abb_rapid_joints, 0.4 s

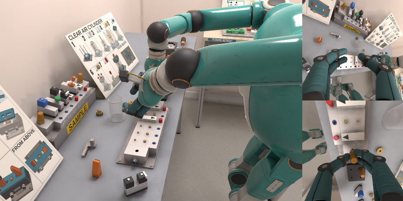R joints 92 20 -64 80 79 -97 77, 462 60 936, 2 -1 -100, 100 0 2, 9, tips 0 -14 146, 12 11 147, -12 14 147. L joints 43 119 -41 115 -31 31 -87, 463 361 1087, 59 -49 -65, -2 -81 59, 26, tips 0 22 145, 12 -21 146, -12 -20 146. Torso joints 471. Base. Camera 292 911 1438, 18 -83 -53, -98 -21 0
T_ROB_R: MoveAbsJ [91.8,20.0,-63.7,80.0,78.6,-97.1,76.6], vmax, fine, tool0;
T_ROB_R: g_MoveTo 8.8;
T_ROB_R: Set_thumb [0.0,-13.6,145.8];
T_ROB_R: Set_index [11.5,10.5,146.6];
T_ROB_R: Set_middle [-11.5,14.1,147.0];
T_ROB_L: MoveAbsJ [43.2,119.2,-40.9,114.9,-31.4,31.1,-86.7], vmax, fine, tool0;
T_ROB_L: g_MoveTo 25.6;
T_ROB_L: Set_thumb [0.0,22.1,145.2];
T_ROB_L: Set_index [11.5,-20.8,146.4];
T_ROB_L: Set_middle [-11.5,-20.4,146.1];
Set_torso [471.4];
Set_base [0.0,0.0,0.0];

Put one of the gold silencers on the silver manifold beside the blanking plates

T_ROB_R: MoveAbsJ [91.5,19.8,-63.9,79.9,78.3,-96.8,76.6], vmax, fine, tool0;
T_ROB_R: g_MoveTo 0.0;
T_ROB_R: Set_thumb [0.0,-3.0,141.4];
T_ROB_R: Set_index [11.5,2.8,143.7];
T_ROB_R: Set_middle [-11.5,3.4,143.2];
T_ROB_L: Set_thumb [0.0,21.6,145.3];
T_ROB_L: Set_index [11.5,-20.4,146.3];
T_ROB_L: Set_middle [-11.5,-20.5,146.1];
